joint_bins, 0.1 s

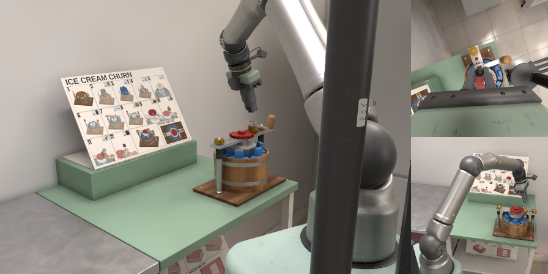R joints 5 39 -10 75 -14 61 78, 650 -191 258, 4 -34 -94, -99 -11 0, 19. Torso joints 574. Base. Camera -409 505 512, 86 -43 -27, -45 -89 -1

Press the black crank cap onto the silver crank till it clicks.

128 128 128 128 128 128 128 19 128 128 128 128
